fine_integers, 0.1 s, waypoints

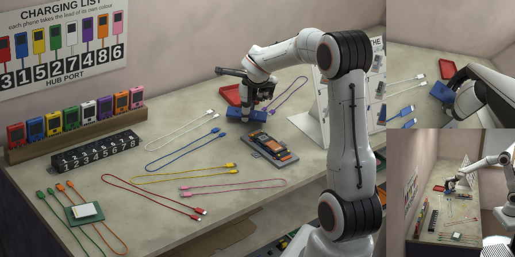R 532 -431 41, 0 -2 -100, 37 -93 2, 45, tips 22 36 177, 33 103 178, 9 103 178, -15 61 79, -31 59 72. Camera -144 1156 1139, 39 -72 -57, -85 -52 8
53165,-43149,4097,30666,5917,-81,4545,2177,3634,17661,3325,10315,17795,865,10303,17767,-1460,6113,7929,-3097,5926,7207

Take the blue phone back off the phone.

53750,-43732,2069,30447,6320,177,3094,2546,7408,16364,3154,8534,17394,806,8366,17154,-1490,6060,7983,-3054,5925,7213
